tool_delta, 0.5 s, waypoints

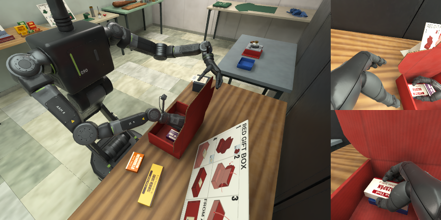R 118 668 570, 52 70 49, 81 -20 -55, 47, tips 15 15 124, 21 72 125, 3 83 126, -12 81 122, -28 79 109. L 242 522 732, -44 61 -66, -87 -11 49, 96, tips 15 9 124, 21 -100 126, 4 -103 125, -12 -104 121, -28 -101 104. Base. Camera 712, -1 71 70, 100 1 0

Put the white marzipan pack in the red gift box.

R499499502501500500485t499513498i500501499m501491498r500496500l500499500 L501500499t500501500i500497499m500500500r500500500l499499500 B500499501
